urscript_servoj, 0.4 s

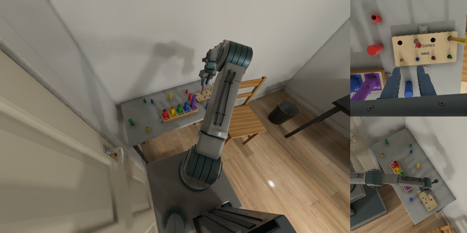R joints 40 49 15 75 -11 54 -28, 607 -322 164, 6 1 -100, 7 -100 -1, 28. Torso joints 594. Base. Head -19 55. Camera -8 127 774, 54 -18 -82, -32 -95 0
servoj([0.6993, 0.8627, 0.2614, 1.3034, -0.1937, 0.9510, -0.4930])
rq_move(190)
set_torso([0.594])
set_base([0.000, 0.000, 0.0000])
set_head([-0.3303, 0.9662])

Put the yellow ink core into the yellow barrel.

servoj([0.7373, 1.1518, 0.2579, 0.7742, -0.1864, 1.1603, -0.6330])
